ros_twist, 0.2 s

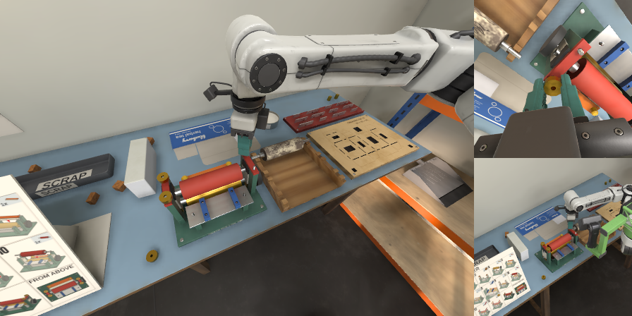R 771 16 173, 0 0 -100, -77 64 0, 24. Base. Head -25 50. Camera 512 162 478, 58 -27 -76, -43 -91 0

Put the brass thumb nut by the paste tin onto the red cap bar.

twist: {linear: {x: -0.003, y: 0.005, z: -0.021}, angular: {x: 0.00, y: 0.00, z: 0.00}}
gripper: {position: 0.000}
cmd_vel: {linear: {x: 0.000, y: 0.000}, angular: {z: 0.00}}
head: {pan: 0.00, tilt: 0.00}
